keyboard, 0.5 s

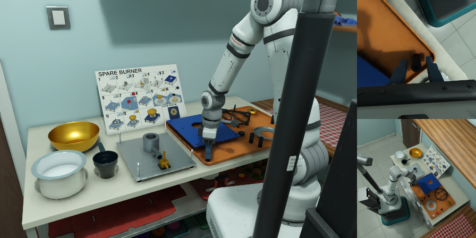R 133 548 868, 1 100 -1, -21 -1 -98, 36. Base. Camera 585, 1 42 91, 100 -3 0

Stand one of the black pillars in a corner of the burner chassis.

> s1 x10
